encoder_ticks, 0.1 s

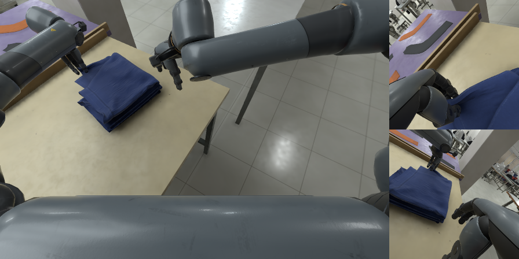R joints 90 49 -86 123 57 -59 70, 503 76 191, -1 0 -100, 82 57 0, 82, tips 16 -3 124, 28 95 125, 6 96 125, -17 96 121. L joints 52 60 -54 65 59 -71 63, 672 470 63, -18 -18 -97, -66 -70 26, 8, tips 17 -41 121, 25 -63 125, 6 -67 124, -14 -60 121. Torso joints 628. Base. Head 0 62. Camera 114 0 564, 47 0 -88, 0 -100 0
3077,2608,1066,3443,2694,1382,2850,82,16,-3,124,28,95,125,6,96,125,-17,96,121,2640,2735,1436,2787,2724,1237,2770,8,17,-41,121,25,-63,125,6,-67,124,-14,-60,121,628,0,0,2048,2048,2753

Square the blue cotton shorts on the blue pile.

3077,2607,1066,3442,2695,1382,2849,82,17,-3,124,28,96,125,6,97,125,-17,96,121,2642,2737,1438,2788,2727,1233,2765,0,18,-46,120,24,-56,123,6,-65,123,-14,-60,121,628,0,0,2048,2048,2753
